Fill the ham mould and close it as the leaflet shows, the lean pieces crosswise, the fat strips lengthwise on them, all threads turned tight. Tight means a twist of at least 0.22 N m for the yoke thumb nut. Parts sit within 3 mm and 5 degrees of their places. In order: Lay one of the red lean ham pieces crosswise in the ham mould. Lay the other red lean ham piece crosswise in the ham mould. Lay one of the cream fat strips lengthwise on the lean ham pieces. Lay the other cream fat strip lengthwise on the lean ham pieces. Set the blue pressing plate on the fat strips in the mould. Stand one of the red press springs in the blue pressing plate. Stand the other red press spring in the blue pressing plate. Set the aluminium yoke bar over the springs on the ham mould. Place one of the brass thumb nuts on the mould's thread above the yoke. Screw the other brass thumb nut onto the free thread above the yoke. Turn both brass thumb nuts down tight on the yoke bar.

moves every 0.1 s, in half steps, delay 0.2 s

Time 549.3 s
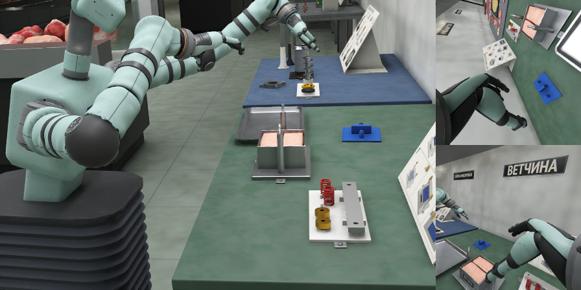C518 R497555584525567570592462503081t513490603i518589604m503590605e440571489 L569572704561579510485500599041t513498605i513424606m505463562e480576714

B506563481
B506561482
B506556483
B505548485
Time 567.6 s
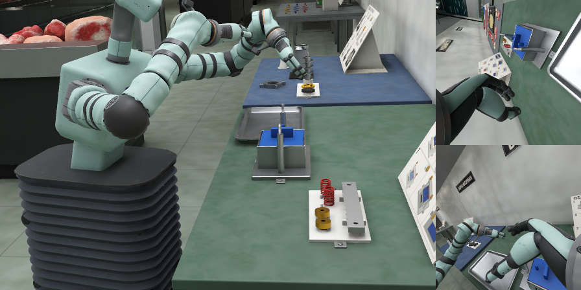C518 R502551634494534594600499507081t513490603i520589604m506590605e447575539 L556589686561579502497500600022t513478605i520444605m506443606e504592764

R501426498576476565500e521528512
R517422483581478570500e522528515
R536424466583478575500e522532515
R557432449585482581500e520532514
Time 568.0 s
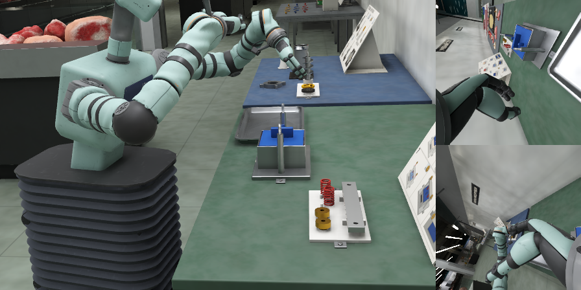C518 R500535637474473593588532534081t513490603i520589604m506590605e451579541 L556589686562579502497500600022t513478605i520444605m506443606e504592764

R580448429587486583500e517530513
R601468412586492585500e513530511
R617496396583500586500e509526510
R624526384581508587500
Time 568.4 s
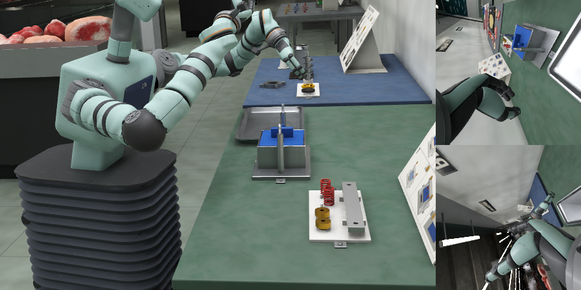C518 R514519625500415552556543571081t513490603i520589604m506590605e455585543 L556589686561579502497500600022t513478605i520444605m506443606e504592764

R624560373577516590500e498518499
R609590372571520590500e494514498
R589616381564522592500e491512495
R564630396558520590500e491508495
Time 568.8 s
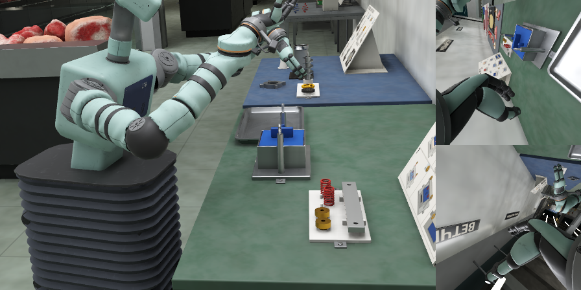C518 R544525598561421495537522590081t513490603i520589604m506590605e455589544 L556589686561579502497500600022t513478605i520444605m506443606e504592764

R538638414552516585500e491508495
R515636431547514579500e491506495
R495628449542510575500e492504497
R481614465536506569500e496504499
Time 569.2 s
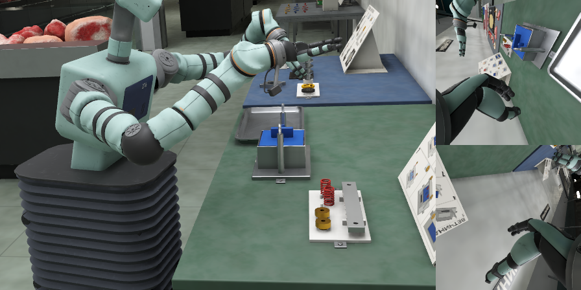C518 R561556573591485461540507591081t513490603i520589604m506590605e452591543 L556589686562579502497500600022t513478605i520444605m506443606e504592764

R472598477531502560500e496504499
R469584486527500553500e498506499
R467566492524498545500e500506500
R467552496520498537500e502506501
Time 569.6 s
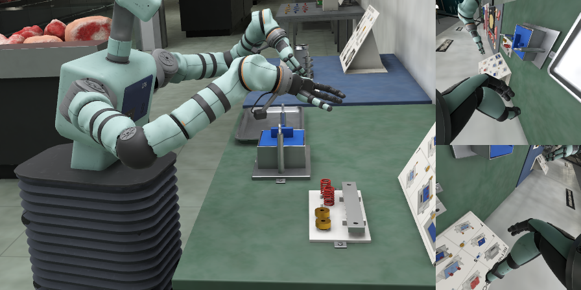C518 R558584564581543461542502591081t513490603i520589604m506590605e450593541 L556589686561579502497500600022t513478605i520444605m506443606e504592764

R473536498515498529500e501504503
R479522499510498519500e503502503
R485512501507498511500
hold
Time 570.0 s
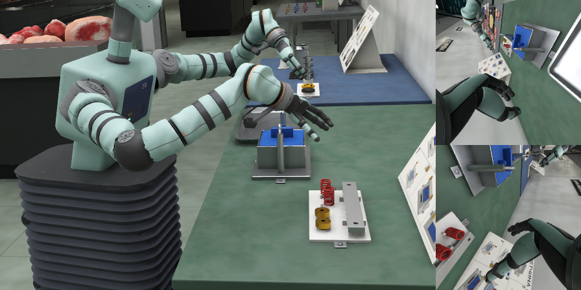C518 R551598563565570471541500591081t513490603i520589604m506590605e449594541 L556589686561579502497500600022t513478605i520444605m506443606e504592764

hold
hold
hold
hold
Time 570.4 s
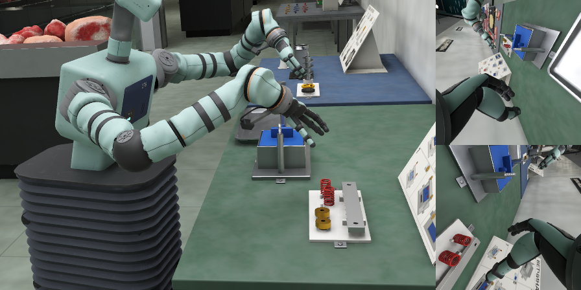C518 R549600564562574474540500592081t513490603i520589604m506590605e449594541 L556589686561579502497500600022t513478605i520444605m506443606e504592764

hold
R497496501
R496494500
R496494500
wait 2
R497516501t500503501i500494501m500497500
R497538501t500508501i500488501m500491500
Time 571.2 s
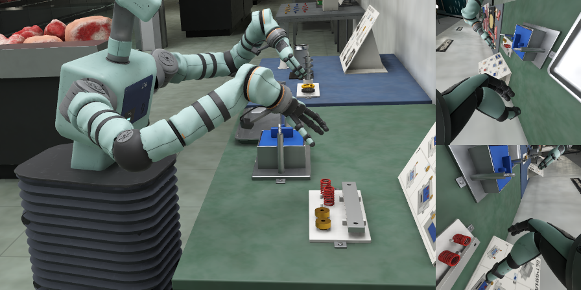C518 R549600564562574473540500592081t513490603i520589604m506590605e448594540 L556589686562579502497500600022t513478605i520444605m506443606e504592764

R497556501t500511501i500486501m500488500
R498566499t500512500i500489500m500488500
R498554499t500511500i500489500m500488500
R496536500t500511500i500491500m500488500
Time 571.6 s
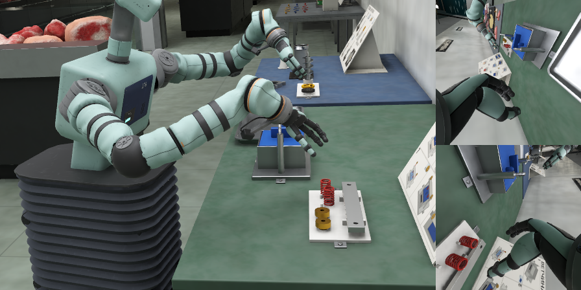C518 R549608564562574473540500592070t513497605i520577606m506581605e447598541 L556589686561579502497500600022t513478605i520444605m506443606e504592764

R497516503t500506500i500496500m500495500
R497502501t500504500i500497500m500495500
Rt500504500
Rt500501500i500499500m500499500
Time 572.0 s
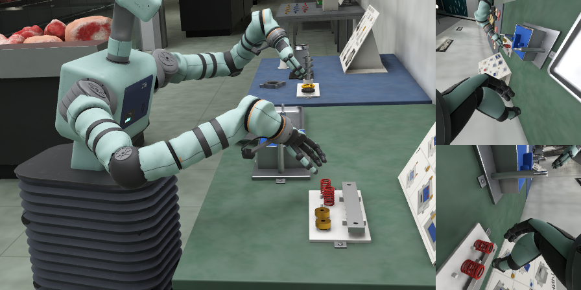C518 R549617564562574473540500592045t513510605i520566606m506568605e445603541 L556589686561579502497500600022t513478605i520444605m506443606e504592764

Rt500510499i500494499m500495499
Rt500502500i500499500m500499500
Rt500507499i500497499m500496499
Rt500498500i500503500m500501500
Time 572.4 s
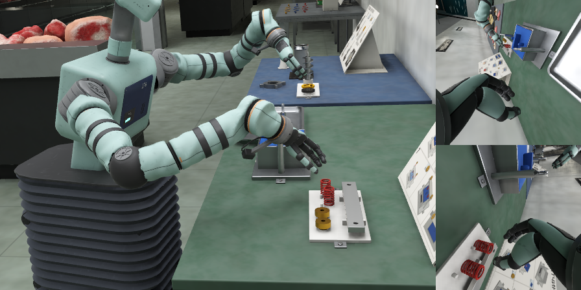C518 R549617564562574473540500592038t513514605i520564605m505565605e445603541 L556589686561579502497500600022t513478605i520444605m506443606e504592764

R498498499
R503510497
R510524495t500498500
R512530496
R510532495
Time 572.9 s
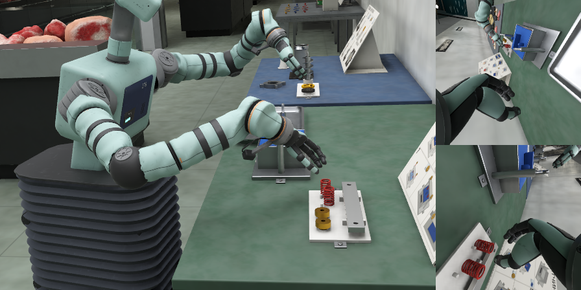C518 R549619563562574473540500592037t513515604i520565605m505564605e446604541 L556589686562579502497500600022t513478605i520444605m506443606e504592764

R508528495
R505520498500500500500
R501510498
hold
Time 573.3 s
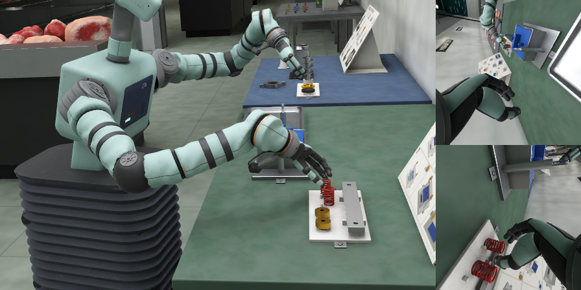C518 R552626562562574474540500592038t513514604i520565605m506564605e447608544 L556589686561579502497500600022t513478605i520444605m506443606e504592764

hold
R497496501t500503500i500498500m500498500
Rt500508500i500492500m500492500
Rt500512500i500488500m500489500
Rt500501500i500499500m500499500
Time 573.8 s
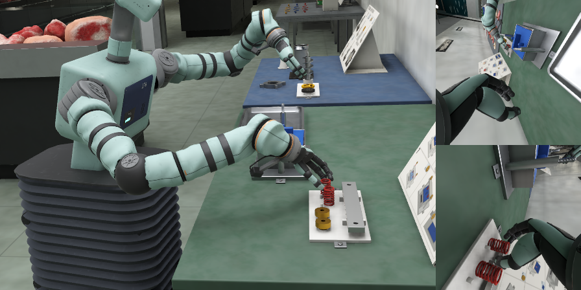C518 R553628562562574474540500592037t513515604i520564605m505564605e447608544 L556589686562579502497500600022t513478605i520444605m506443606e504592764

Rt500506499i500498499m500498499
Rt501513496i499494498m500495498
Rt501517495i499491498m499492497
Rt501513496m499493498
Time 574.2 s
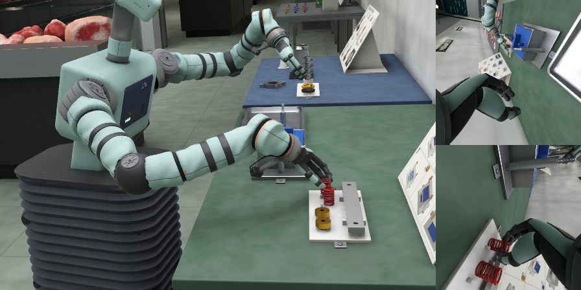C518 R553628562562574474540500592023t513522604i520558605m506558605e447608544 L556589686561579502497500600022t513478605i520444605m506443606e504592764

hold
hold
hold
R497480501
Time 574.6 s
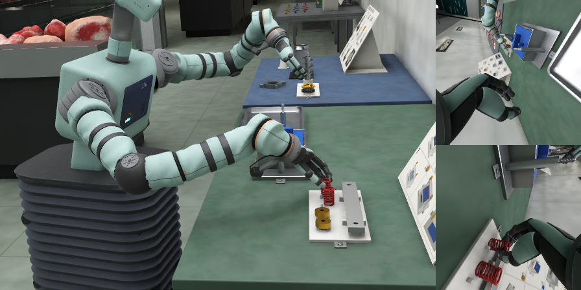C518 R553628562562574474540500592018t513525603i520556605m505555604e447608544 L556589686561579502497500600022t513478605i520444605m506443606e504592764

R497464501
R497452503
R496446511500498500500
R489448541500496500500
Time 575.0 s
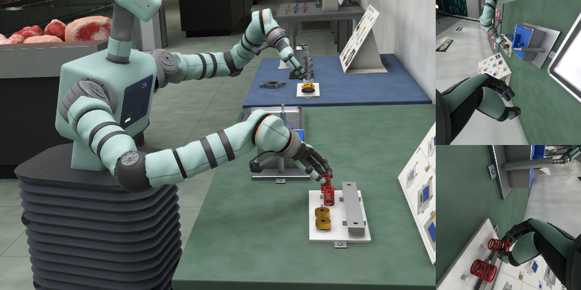C518 R553624562562574474540500592018t513525604i520556605m505555604e448607544 L556589686561579502497500600022t513478605i520444605m506443606e504592764

R482454572500494500500
R477462590500490500500
R475466595500490500500
R475470595500490500500
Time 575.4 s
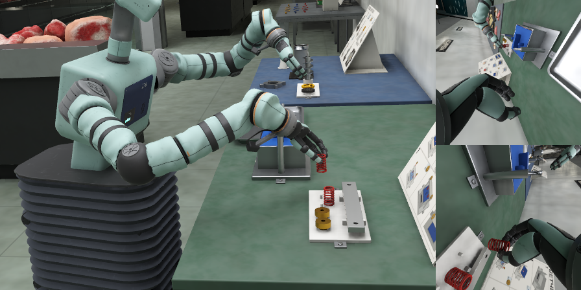C518 R551614571562574475537500593018t513525604i520556605m505555604e449602543 L556589686561579502497500600022t513478605i520444605m506443606e504592764

R477470596502488501500
R477470598502488501500
R475470597500490500500
R475470597500490500500
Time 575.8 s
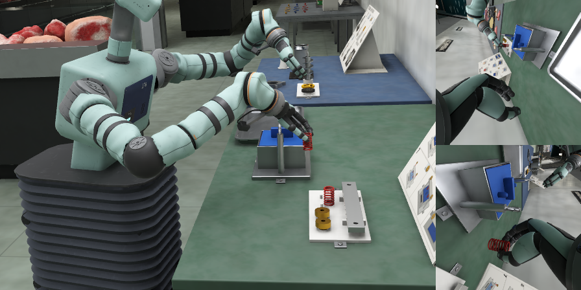C518 R546607592564574480530500595018t513525604i520556605m505555604e454599545 L556589686561579502497500600022t513478605i520444605m506443606e504592764

R477470598502490501500
R477470596502488501500
R476474594500488500500
R477490585500490500500
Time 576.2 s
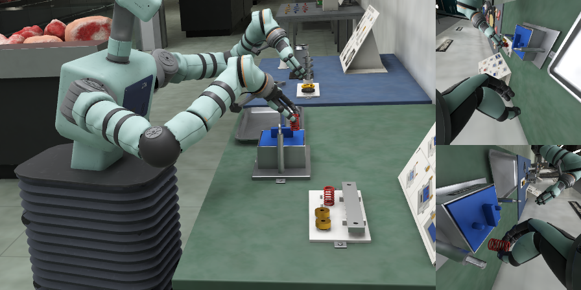C518 R541601615565574485523500597018t513525604i520556605m505555604e462595551 L556589686561579502497500600022t513478605i520444605m506443606e504592764

R480506571500492500500e528514538
R486516544e516522525
R494520517503498499500
R497512503
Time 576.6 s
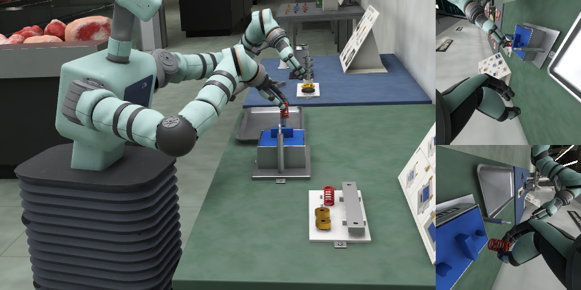C518 R536599634566574489515501599018t513525604i520556605m505555604e470594559 L556589686561579502497500600022t513478605i520444605m506443606e504592764

hold
hold
hold
hold
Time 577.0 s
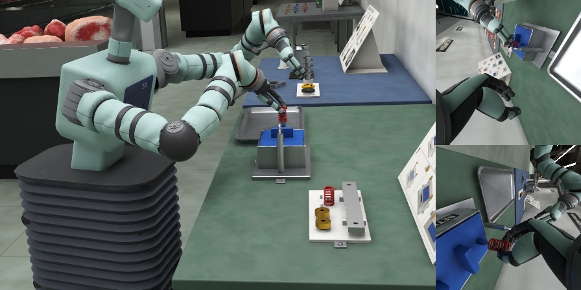C518 R536603636566574490515500599018t513525604i520556605m505555604e470596561 L556589686561579502497500600022t513478605i520444605m506443606e504592764

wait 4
R497498497
hold
hold
hold
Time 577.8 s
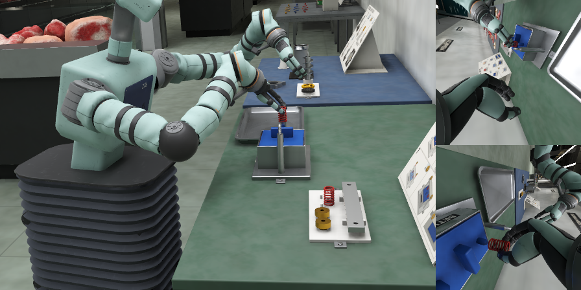C518 R536603636566574490515500599018t513525604i520556605m505555604e470597560 L556589686561579502497500600022t513478605i520444605m506443606e504592764

R498500499500500504500
R499506497501500509500
R499512497501500509500
R499516497502500507500
R499516497500500504500
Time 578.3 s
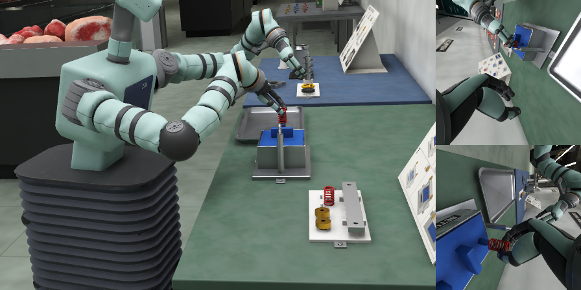C518 R536604636564577491515500599018t513525604i520556605m505555604e470596561 L556589686561579502497500600022t513478605i520444605m506443606e504592764

R498516499
R496516499
R496512499t500509498i499494499m500496499
R498506499t500503500i500498500m500499500
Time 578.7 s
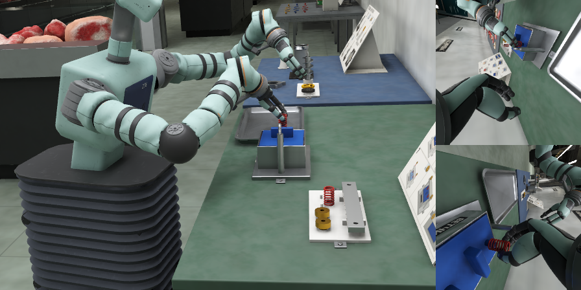C518 R536608636561579491514500599018t513525604i520556605m505555604e470598561 L556589686561579502497500600022t513478605i520444605m506443606e504592764

Rt500499500i500501500m500501500
Ri500502500m500501500
Rt500499500i500502500m500502500
Rt500498500i500503500m500502500
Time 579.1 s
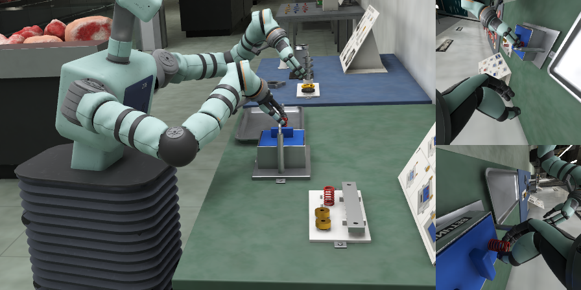C518 R536611636561579491515500599020t512524604i520556605m505556605e469600561 L556589686561579502497500600022t513478605i520444605m506443606e504592764

Rt500495500i500504500m500504500
Rt501494500m500504500
R496496499m500504500
Ri500501500
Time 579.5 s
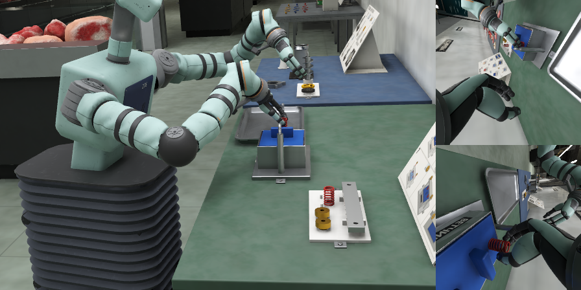C518 R536611636561579491515500599025t512521604i520560605m505558605e469600561 L556589686561579502497500600022t513478605i520444605m506443606e504592764

hold
Rt500499500
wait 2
R498478499m501500500
R498456495t500497500i500502500m501502500
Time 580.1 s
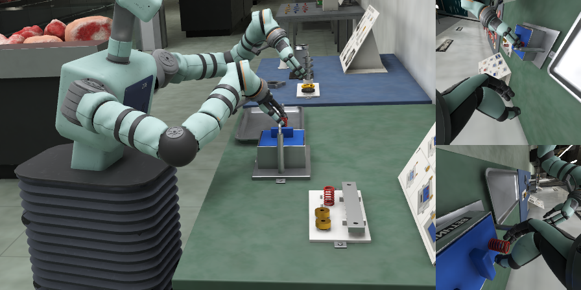C518 R536611636561579491515500599033t513517604i520562605m505562605e469600561 L556589686561579502497500600022t513478605i520444605m506443606e504592764

R500436477
R504428455i500502500
R508454426501500498500
R510488404501500496500
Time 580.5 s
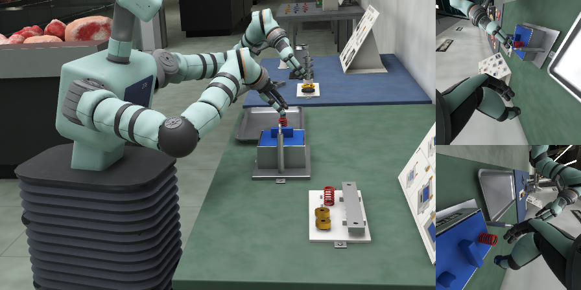C518 R537600632561579491515500599037t513514604i520564605m506564605e470594559 L556589686561579501497500600022t513478605i520444605m506443606e504592764

R512510393500500496500
R514516394
R513516396499500497500
R513516396
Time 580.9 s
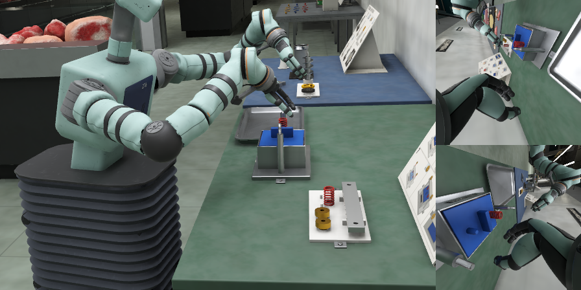C518 R540599611563578491514500599038t513514604i520564605m506564605e462593550 L556589686561579501497500600022t513478605i520444605m506443606e504592764

R513518396499502497500e470522483
R511518395e474522488
R511518395499500497500e480514490
R512516398499500497500
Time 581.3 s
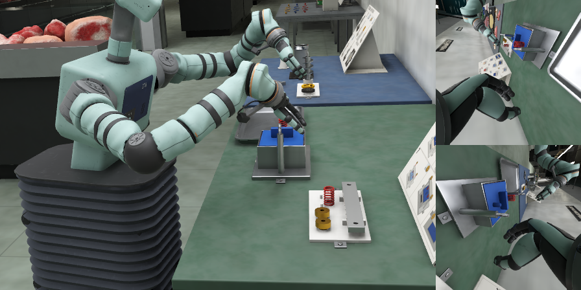C518 R543602590564577491514499599038t513514604i520564605m506564605e453597544 L556589686562579501497500600022t513478605i520444605m506443606e504592764

R512518398499502497500
R513520400498502495500
R510530414
R508538433
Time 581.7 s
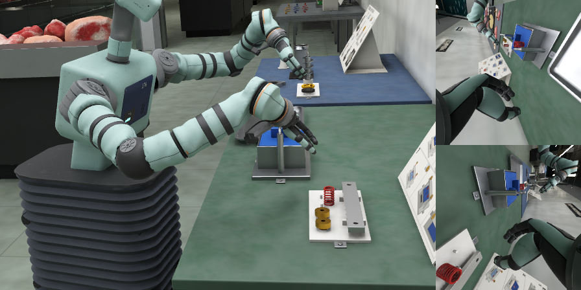C518 R547608564565575491514499599038t513514604i520564605m506564605e449599542 L556589686561579502497500600022t513478605i520444605m506443606e504592764

R504536461
R500528483
R500514496
hold
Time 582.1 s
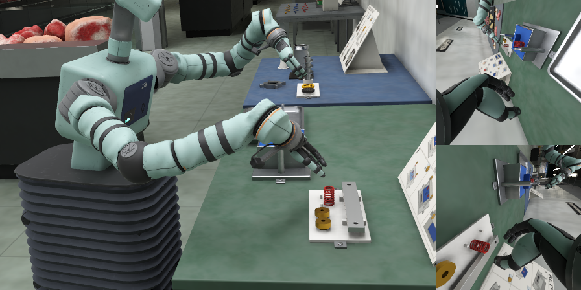C518 R549616551566574491514499599038t513514604i520564605m506564605e450601543 L556589686561579502497500600022t513478605i520444605m506443606e504592764

hold
hold
hold
hold
hold
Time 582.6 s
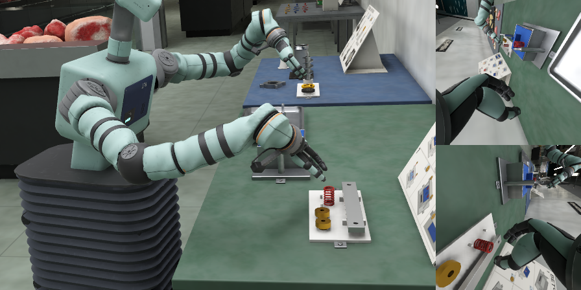C518 R549617551566574490515500599038t513514604i520564605m506564605e450602543 L556589686561579502497500600022t513478605i520444605m506443606e504592764

R497496503
hold
R499496504
hold
R497496501
R498500499
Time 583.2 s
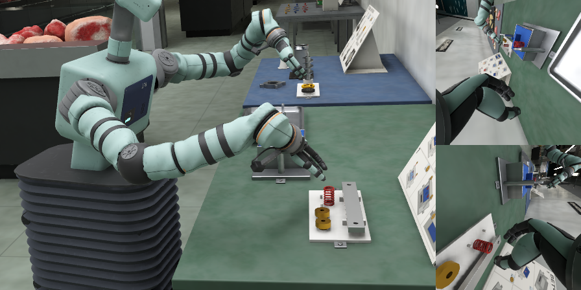C518 R549617551566574490515500599038t513514604i520564605m506564605e450602543 L556589686561579502497500600022t513478605i520444605m506443606e504592764

R503512499501498498500
R506524500
R509530499
R509532499
